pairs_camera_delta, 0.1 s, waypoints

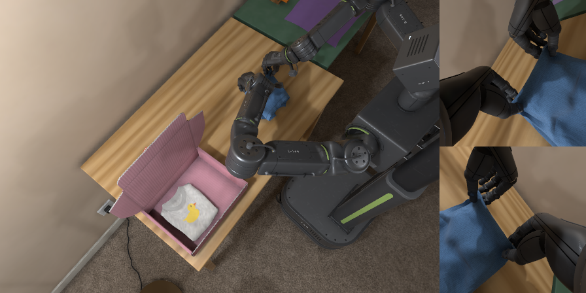R 193 -290 1242, -1 38 93, -93 -34 13, 4, tips 13 28 105, 17 46 106, 3 43 106, -10 38 103, -23 40 92. L 118 -223 1216, 3 35 94, 32 89 -34, 4, tips 13 -28 105, 17 -45 106, 3 -44 106, -11 -39 103, -24 -40 92. Base. Camera 1116, -4 -40 -92

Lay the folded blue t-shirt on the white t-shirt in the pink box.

R: position x=+4 y=-1 z=-15 rotation rx=-0.6 ry=+1.1 rz=-0.4 grip=-4 thumb thumb_x=+1 thumb_y=+15 thumb_z=-5 index index_x=-1 index_y=-10 index_z=-4 middle middle_x=+1 middle_y=-6 middle_z=-3 ring ring_x=+0 ring_y=+1 ring_z=+0 little little_x=+0 little_y=+1 little_z=+0 | L: position x=+3 y=-1 z=-15 rotation rx=-1.3 ry=+0.4 rz=-0.1 grip=-3 thumb thumb_x=+1 thumb_y=-15 thumb_z=-5 index index_x=-1 index_y=+11 index_z=-4 middle middle_x=+0 middle_y=+4 middle_z=-1 ring ring_x=+0 ring_y=+0 ring_z=-1 little little_x=+0 little_y=+0 little_z=+0 | base forward=+0 left=+0 turn_left=+0.0
